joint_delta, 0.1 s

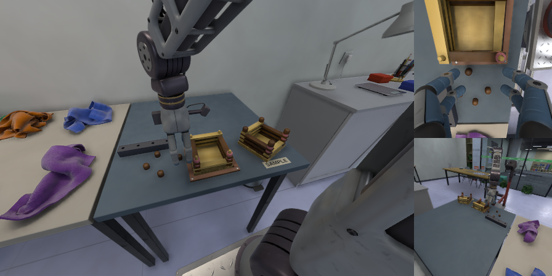R joints -22 -4 126 0 58 -153, 646 131 82, 0 0 -100, -100 8 0, 77, tips 19 -49 147, 18 43 147, -18 42 147, -18 -43 147. Torso joints 192. Base. Head -20 39. Camera 330 161 375, 73 -27 -63, -34 -94 0

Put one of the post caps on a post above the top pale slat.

R499531489500480517483t500508500i500489500m500492500r500509500
